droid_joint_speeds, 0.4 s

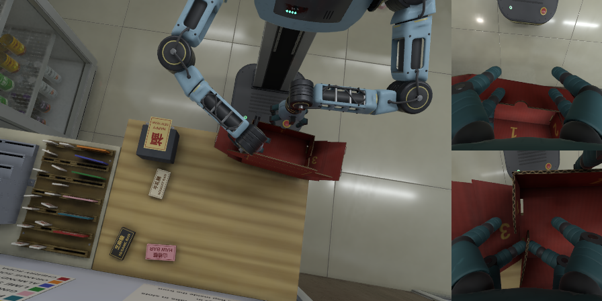R joints 74 28 -92 85 88 -85 -27, 446 -97 895, -23 3 -97, 13 99 0, 69, tips 19 -43 129, 19 42 130, -19 7 123, -19 -7 123. L joints 60 23 -83 111 63 -95 0, 350 15 910, 0 0 -100, -8 100 0, 70, tips 19 43 129, 19 -43 130, -19 -43 130, -19 43 129. Torso joints 756. Base. Camera 714 -137 1919, -21 -4 -98, -16 99 0

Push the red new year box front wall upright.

[0.00, 0.00, 0.00, 0.00, 0.00, 0.00, 0.00, 0.77, 0.000, 0.056, -0.002, 0.000, -0.040, -0.003, 0.000, 0.000, 0.000, 0.000, 0.000, 0.000, 0.00, 0.00, 0.00, 0.00, 0.00, 0.00, 0.00, 0.37, 0.000, 0.000, 0.000, 0.000, 0.000, 0.000, 0.000, -0.001, -0.002, 0.000, 0.000, 0.000, 0.000, 0.000, 0.000, 0.000]
